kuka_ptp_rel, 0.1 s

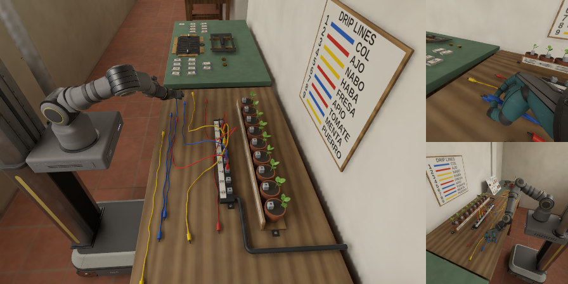R joints 11 63 58 117 31 -39 -21, 417 367 889, -4 62 -78, 100 5 -1, 3, tips 14 27 90, 15 47 92, 6 38 53. Torso joints 593. Base. Camera 547 -718 1613, 4 71 -70, 100 -6 0

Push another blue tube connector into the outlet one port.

PTP_REL {A1 -1.91, A2 -4.17, A3 -1.80, A4 -1.10, A5 6.38, A6 1.71, A7 -5.60}
GRIP(0.0)
